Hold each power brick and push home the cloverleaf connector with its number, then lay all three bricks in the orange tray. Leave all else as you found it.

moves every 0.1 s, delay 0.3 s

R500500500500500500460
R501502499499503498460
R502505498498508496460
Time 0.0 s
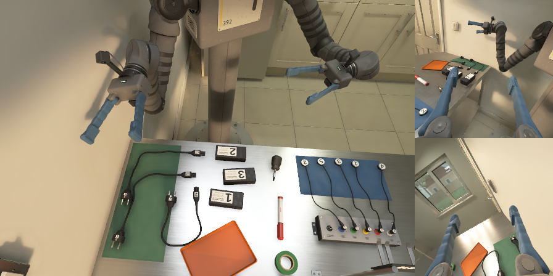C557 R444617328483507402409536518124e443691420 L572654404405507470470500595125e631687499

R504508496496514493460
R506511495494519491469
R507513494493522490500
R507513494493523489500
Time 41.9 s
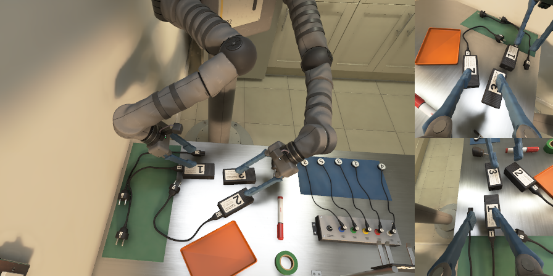C557 R486688357562579499502497400042e518608386 L525689335427565482477500597064e593648427

R500502512 L501501511
R500501506
hold
hold
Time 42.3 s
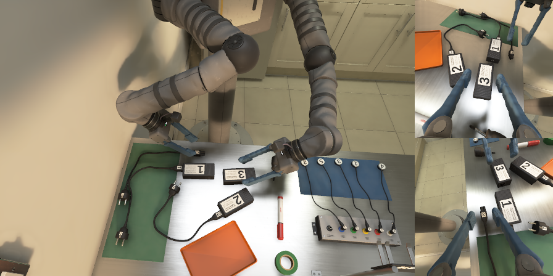C557 R486690367564577494491499400042e519607387 L527689343423564496495500600064e595647427

hold
R501507500 L499506501
R503514500 L497514501
R505524500e503520501 L495524501
R506529500500499500500 L493529501
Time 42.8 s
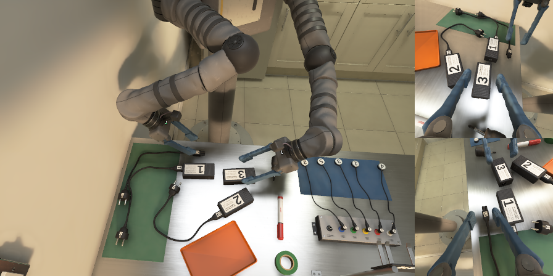C557 R486690368564577494491500400042e519607387 L527690344423564498497500600064e595646427

R505526500 L494526501
R504520500500499500460 L495520500500500500460
R502512499500500500460 L497512500500500500460
R501507500500500500460 L498507500500500500460
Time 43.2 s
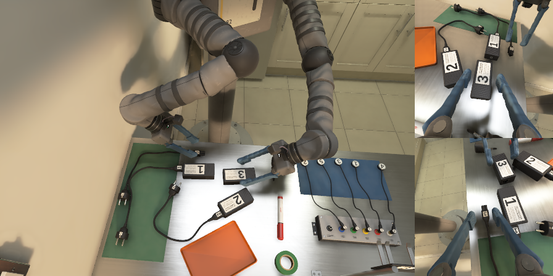C557 R487696368564577494491500400042e520612387 L525695344423564498497500600064e593648427

R500503500500500500467 L500503500500500500460
L500502500500500500490
L500502500500500500490
L500502500500500500490
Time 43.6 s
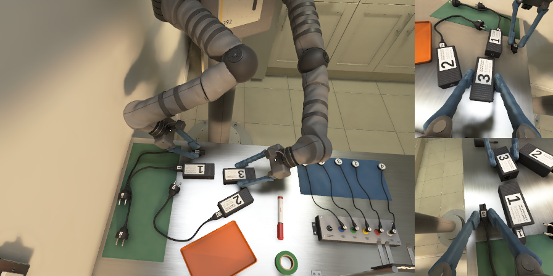C557 R488701368564576495492500400020e520616388 L524700344423564498497500600050e590649427

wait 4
R500499500 L500494500
R500496500 L499485501e505501501
R500490500 L495475507500501500500e510503503
R499484501 L488470515500502500500
R495479501 L478475527500504500500
R492476502 L470483538500506500500
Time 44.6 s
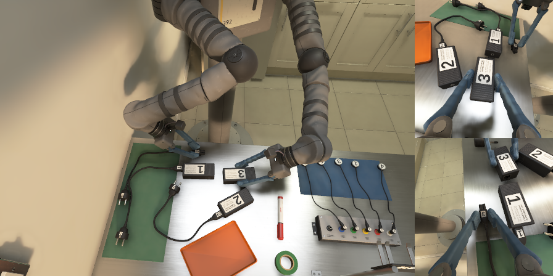C557 R488701368564576495492500400019e520616388 L524699344423564498497500600049e591649427

R489478503 L464492545500507501500
R488482504 L464498546501507501500
R488488504500499500500 L470500538501506501500
R490493503 L479500527e498514507
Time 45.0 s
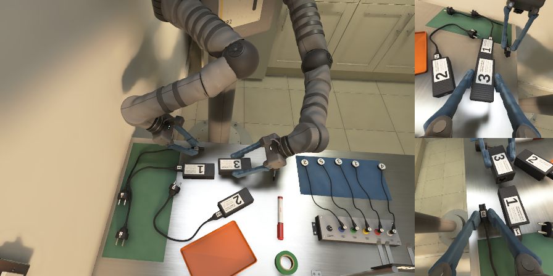C557 R487695368564577495492500400019e520611387 L519691351424565500500500600049e595653430

R495497501 L488500516500503500500
R501499500
R504499500
R505500500
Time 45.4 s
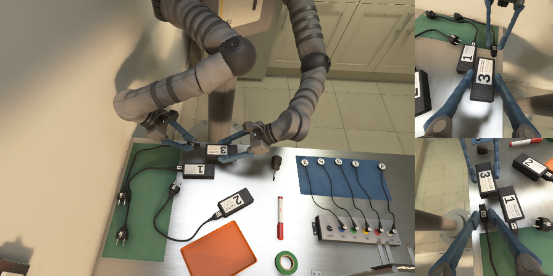C557 R483690370564577495492500400019e517608386 L509691364424564505506500600049e597659434

R504500500
hold
hold
hold
